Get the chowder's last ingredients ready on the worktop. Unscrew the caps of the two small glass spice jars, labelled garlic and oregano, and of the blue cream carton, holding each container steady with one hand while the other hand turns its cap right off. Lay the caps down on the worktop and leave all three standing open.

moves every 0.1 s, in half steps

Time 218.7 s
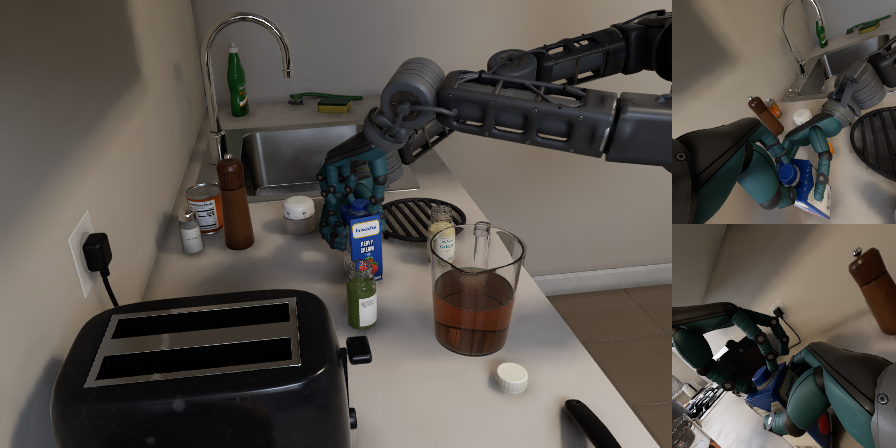C527 R506609458524528407404496474046t520513624i522575626m504575626r487574622e591576557 L507598457501600505581502441042t512479624i521434626m504409625r490460566e609558410

Lt499504500i499503500
Lt500496500i499504500
Li499505499
Lt500496500i499505499
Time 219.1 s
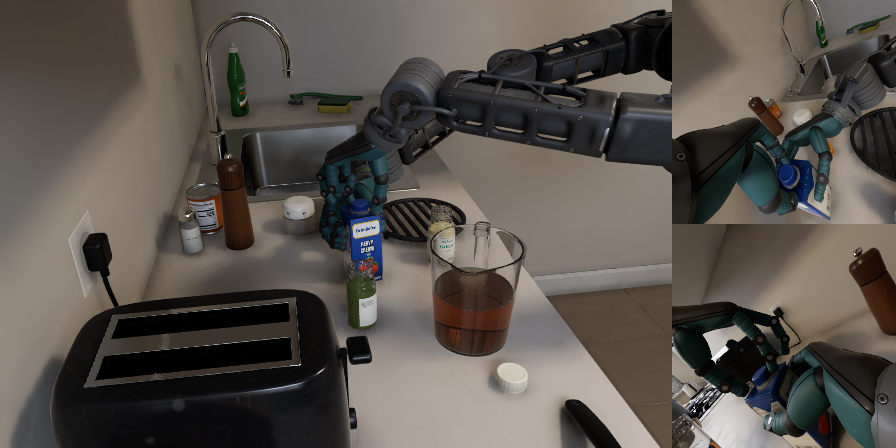C527 R506609458524528407404496474046t520513624i522575626m504574626r487574622e591576557 L506598457501600505581502441046t512484623i520436627m504409625r490460566e609558410

Rt498537490r500495499 Lt500498500
Li500505499
hold
Li499505499
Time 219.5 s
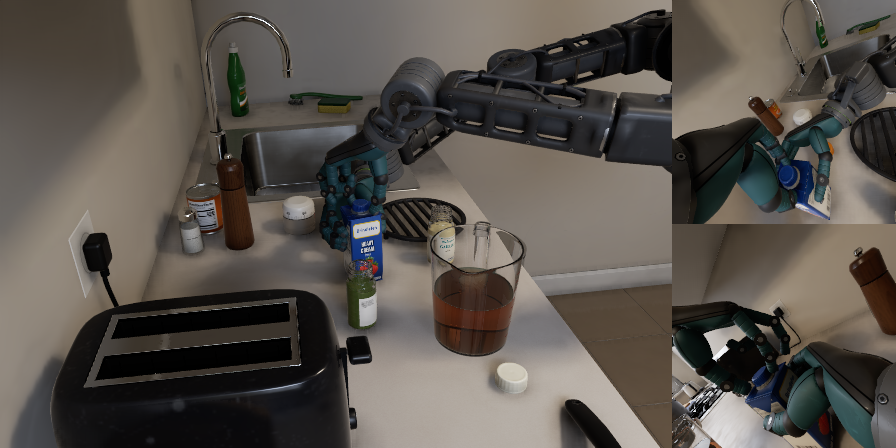C527 R506609458524528407404496474046t520513624i522574626m504574626r487574622e591576557 L506598457501600505581502441044t512482623i520437627m504409625r490460566e609558410

Li499506499
L498502502
L495502505
Li500505499
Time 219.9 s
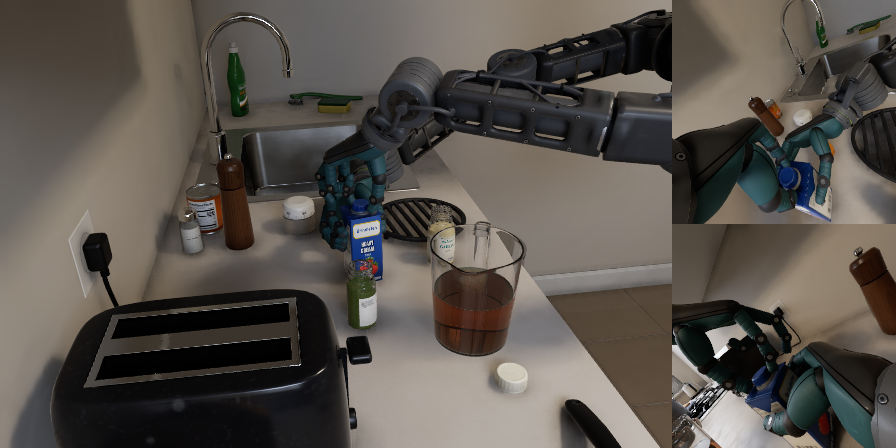C527 R506609458524528407404496474046t520513624i522575626m504574626r487574622e591576557 L506598458501600505581502441043t512482623i519440626m504409625r490460566e608558412

L500502500i500504499
Li499504499
Li499505499
Lt501495501i502500499
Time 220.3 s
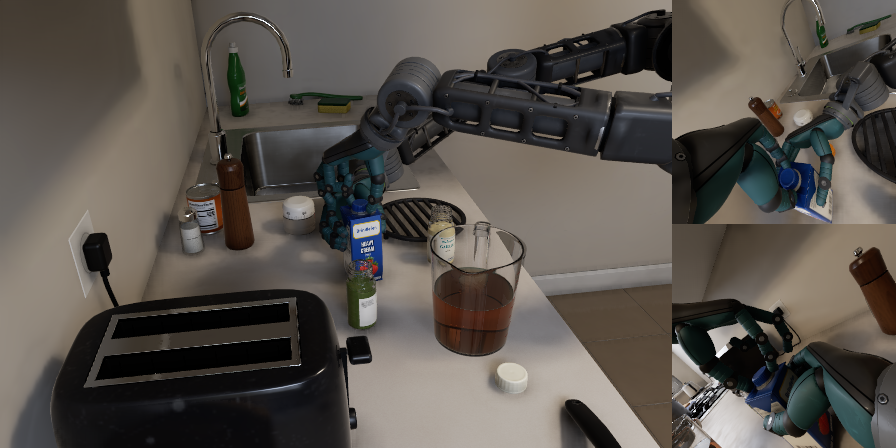C527 R506609458524528407404496474046t520513624i522575626m504574626r487574622e591576556 L505598458501600505581502441042t512482623i518442626m504409625r490460566e608558412

Lt501486502i503497500
Lt503476498i502496500
Lt505471493i500514495
Lt505469491i500515495
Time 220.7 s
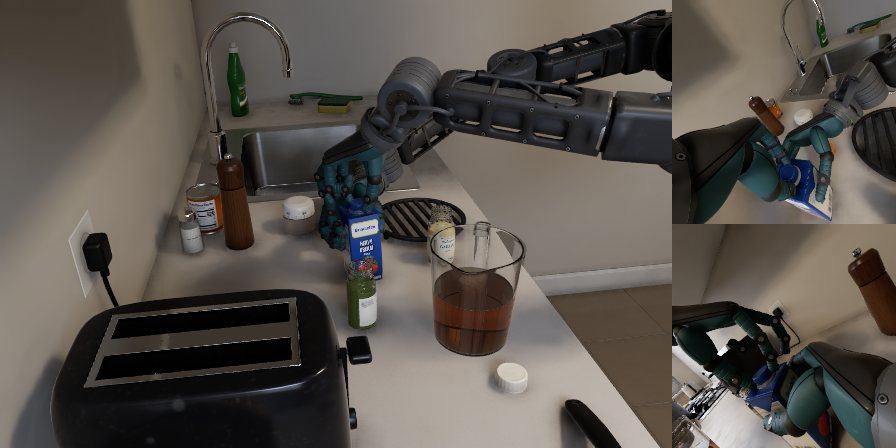C527 R506609458524528407403497474046t520513624i522575626m504574626r487574622e591576557 L506598457502600505581501441034t513472625i521436627m504409625r490460566e608558412

Lt505469490
Lt504469489
hold
Li498518494
